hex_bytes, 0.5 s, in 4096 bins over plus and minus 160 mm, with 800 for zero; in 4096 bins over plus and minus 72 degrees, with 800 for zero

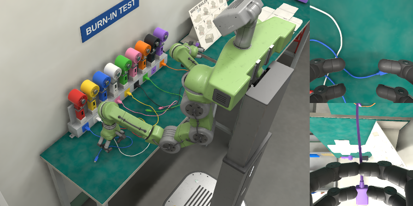R 263 1235 1568, 45 50 74, -85 0 52, 0, tips 19 -8 129, 18 4 128, -18 14 132, -18 -13 133. L -170 1421 1046, 0 100 0, -61 0 -79, 38, tips 18 27 131, 18 -27 131, -18 -27 130, -18 27 130. Base. Camera 1531, 2 73 68, 100 -3 0

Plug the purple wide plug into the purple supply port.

DC2AA3994728B716FBFFF8007FA80880081681680081180C8007F18177FF804802800800800B21800800800800800800800800800800800800800800800
